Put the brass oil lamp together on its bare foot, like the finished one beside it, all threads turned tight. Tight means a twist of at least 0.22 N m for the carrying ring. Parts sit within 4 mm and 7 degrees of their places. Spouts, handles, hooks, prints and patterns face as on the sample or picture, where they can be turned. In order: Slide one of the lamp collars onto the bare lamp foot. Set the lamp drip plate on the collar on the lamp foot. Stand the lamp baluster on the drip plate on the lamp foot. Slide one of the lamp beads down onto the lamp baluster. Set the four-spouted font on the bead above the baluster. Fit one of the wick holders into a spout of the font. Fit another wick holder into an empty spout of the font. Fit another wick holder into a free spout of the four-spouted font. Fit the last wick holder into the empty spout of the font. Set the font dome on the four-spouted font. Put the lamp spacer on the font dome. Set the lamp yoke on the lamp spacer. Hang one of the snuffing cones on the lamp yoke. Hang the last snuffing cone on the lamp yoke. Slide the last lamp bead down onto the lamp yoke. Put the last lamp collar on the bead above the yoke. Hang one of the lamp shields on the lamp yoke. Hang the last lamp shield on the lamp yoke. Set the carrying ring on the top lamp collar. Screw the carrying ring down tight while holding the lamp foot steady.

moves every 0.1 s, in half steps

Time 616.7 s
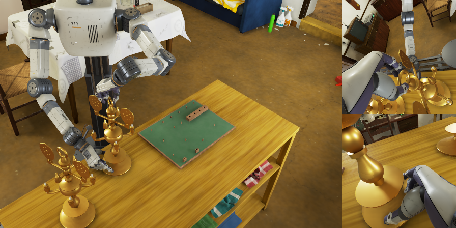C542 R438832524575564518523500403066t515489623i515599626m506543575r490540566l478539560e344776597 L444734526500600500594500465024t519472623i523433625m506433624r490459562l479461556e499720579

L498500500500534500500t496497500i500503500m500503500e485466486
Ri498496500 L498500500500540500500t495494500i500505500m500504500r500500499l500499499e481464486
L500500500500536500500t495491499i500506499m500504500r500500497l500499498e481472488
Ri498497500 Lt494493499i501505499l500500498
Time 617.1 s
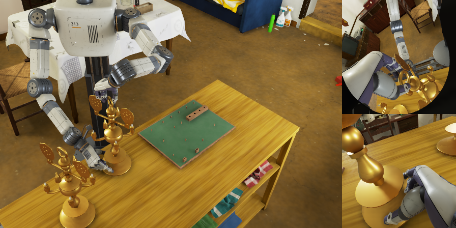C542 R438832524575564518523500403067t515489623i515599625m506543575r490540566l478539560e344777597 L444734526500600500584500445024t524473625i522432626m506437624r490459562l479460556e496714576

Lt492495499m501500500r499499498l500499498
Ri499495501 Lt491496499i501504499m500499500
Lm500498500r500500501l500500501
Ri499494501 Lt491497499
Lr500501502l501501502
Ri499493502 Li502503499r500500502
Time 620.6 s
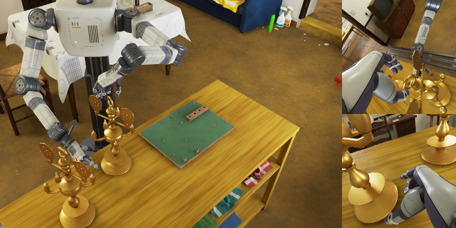C542 R420821521574565518524499403069t514489623i515602625m506543575r490540566l478539560e326774598 L445724526500600500600500509048t515485624i524422625m506422626r490460566l478461559e511710586

R426454500492496501500 L508458569500480500500
R443462502494496501500 L514480592500474500500
R459472504496496500500 L515490600500472500500
R476484501 L513494598500472500500
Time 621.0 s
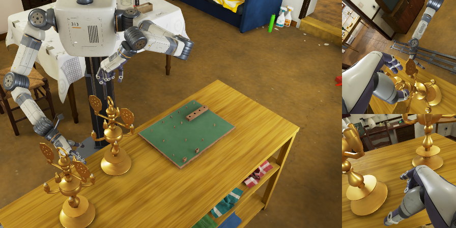C542 R407813521573566517527494404069t515488623i515601625m506543575r490540566l478539560e314771600 L447718542500600500597500524048t515485624i524422625m506422626r490460566l478461559e522709595

L508494589502472500500
L506496573502478500500
R500500500498500500500 L506496555502484500500
L504498535500490500500e519492526
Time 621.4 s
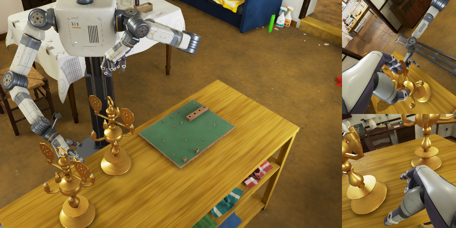C542 R406813521574566517527494404069t515488623i515601625m506543575r490540566l478539560e313771600 L448717558500600500592500540048t515485624i524422625m506422626r490460566l478461559e530708606

Le508492515
hold
hold
hold
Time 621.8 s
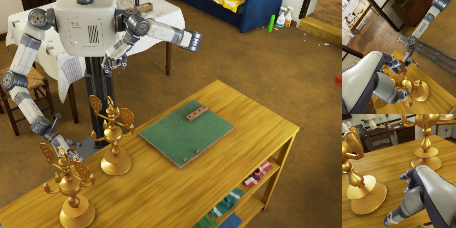C542 R406813521574566516527493404069t515488623i515601625m506543575r490540566l478539560e313771600 L448717560500600500591500541048t515485624i524422625m506422626r490460566l478461559e531707608

hold
hold
L500500502
L500498504
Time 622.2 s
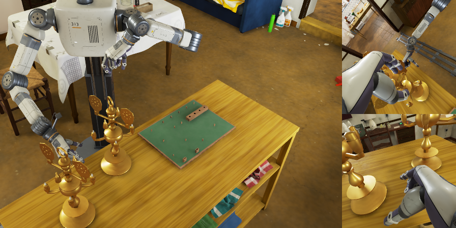C542 R406813521573566516527493404069t515488623i515601625m506543575r490540566l478539560e313771600 L448717560500600500591500541048t515485624i524422625m506422626r490460566l478461559e531707608

hold
hold
hold
hold
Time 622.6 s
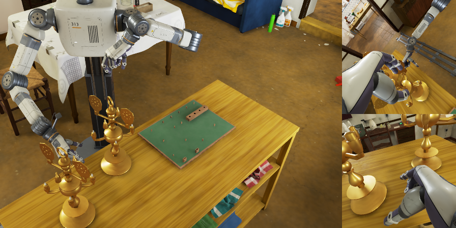C542 R406813521574566516527493404069t515488623i515601625m506543575r490540566l478539560e313771600 L448717560500600500591500541048t515485624i524422625m506422626r490460566l478461559e531707608

hold
hold
hold
hold
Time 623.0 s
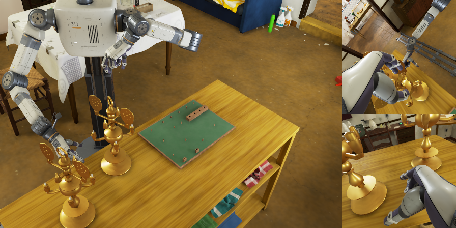C542 R406813521574566516527493404069t515488623i515601625m506543575r490540566l478539560e313771600 L448717560500600500591500541048t515485624i524422625m506422626r490460566l478461559e531707608

hold
hold
hold
hold
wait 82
done
